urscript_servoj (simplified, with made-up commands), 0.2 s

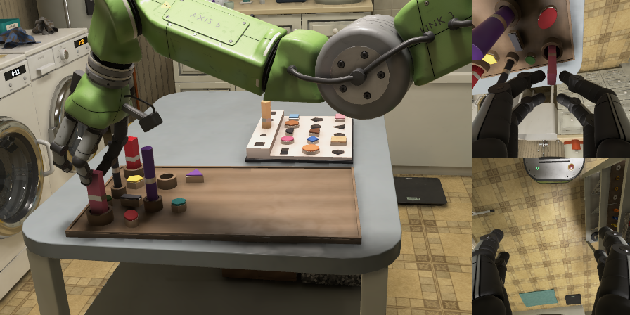R joints -29 -38 91 57 124 143 63, 387 -28 127, 0 0 -100, 0 100 0, 126, tips 18 -74 147, 18 74 147, -18 74 147, -18 -74 147. L joints 85 -12 60 61 31 -100 -60, 125 718 95, 4 42 -91, -100 9 0, 18, tips 19 18 146, 18 -16 146, -18 -16 146, -18 16 146. Torso joints 785. Base. Camera -523 235 401, 87 33 -37, 34 -94 -5
right: servoj([-0.5008, -0.6713, 1.5950, 1.0016, 2.1627, 2.4939, 1.0924])
right: rq_move(0)
right: set_thumb([0.018, -0.074, 0.147])
right: set_index([0.018, 0.074, 0.147])
right: set_middle([-0.018, 0.074, 0.147])
right: set_ring([-0.018, -0.074, 0.147])
left: servoj([1.4895, -0.2120, 1.0475, 1.0582, 0.5474, -1.7504, -1.0401])
left: rq_move(219)
left: set_thumb([0.019, 0.018, 0.146])
left: set_index([0.018, -0.016, 0.146])
left: set_middle([-0.018, -0.016, 0.146])
left: set_ring([-0.018, 0.016, 0.146])
set_torso([0.785])
set_base([0.000, 0.000, 0.0000])

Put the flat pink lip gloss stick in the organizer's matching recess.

left: servoj([1.4885, -0.2104, 1.0392, 1.0562, 0.5407, -1.7373, -1.0445])
left: rq_move(216)
left: set_thumb([0.019, 0.018, 0.147])
left: set_index([0.018, -0.018, 0.147])
left: set_middle([-0.018, -0.018, 0.147])
left: set_ring([-0.018, 0.018, 0.146])
set_base([0.000, 0.000, -0.0002])
